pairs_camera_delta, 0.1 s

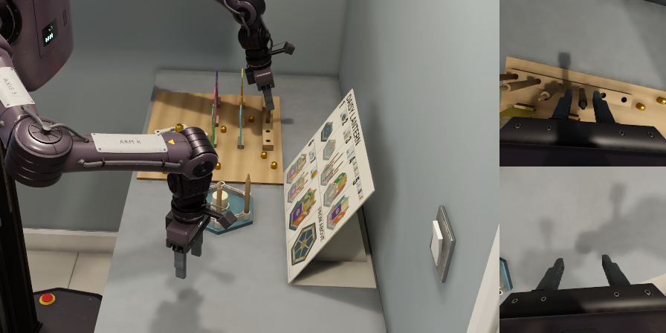R -125 194 1526, -5 82 57, -37 51 -78, 64. L 55 -182 2090, 21 79 58, 12 57 -82, 34. Base. Camera 1123, 4 -82 -57

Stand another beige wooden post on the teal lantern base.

R: position x=+0 y=+0 z=+0 | L: position x=+0 y=+0 z=+0 rotation rx=+0.0 ry=-0.2 rz=-0.6 grip=-34
